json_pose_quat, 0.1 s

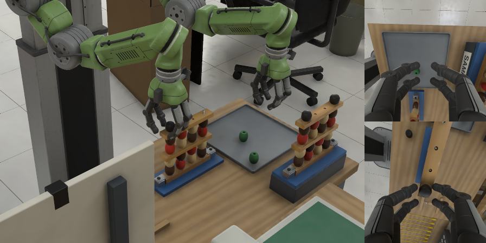R 474 -70 185, 0 -1 -100, 96 27 0, 28, tips 19 -22 146, 18 22 147, -18 22 146, -18 -23 146. L 509 292 138, 0 0 -100, 100 1 0, 22, tips 19 19 147, 18 -19 146, -18 -19 147, -18 19 146. Base. Camera 1361 -853 1019, -60 57 -57, 67 74 3
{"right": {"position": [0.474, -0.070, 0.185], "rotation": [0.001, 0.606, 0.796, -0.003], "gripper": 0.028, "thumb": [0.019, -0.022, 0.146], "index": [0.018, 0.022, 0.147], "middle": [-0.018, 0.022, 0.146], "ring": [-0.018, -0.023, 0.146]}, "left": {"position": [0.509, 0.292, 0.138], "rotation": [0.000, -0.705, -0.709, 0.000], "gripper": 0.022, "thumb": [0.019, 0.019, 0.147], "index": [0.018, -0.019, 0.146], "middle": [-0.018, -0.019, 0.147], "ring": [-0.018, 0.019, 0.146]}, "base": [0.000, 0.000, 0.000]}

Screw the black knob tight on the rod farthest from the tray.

{"right": {"position": [0.475, -0.073, 0.188], "rotation": [-0.002, 0.606, 0.796, 0.001], "gripper": 0.020, "thumb": [0.019, -0.018, 0.146], "index": [0.018, 0.017, 0.147], "middle": [-0.018, 0.017, 0.146], "ring": [-0.018, -0.019, 0.146]}, "left": {"position": [0.510, 0.292, 0.138], "gripper": 0.021, "thumb": [0.019, 0.018, 0.147], "index": [0.018, -0.018, 0.146], "middle": [-0.018, -0.019, 0.146], "ring": [-0.018, 0.018, 0.146]}}
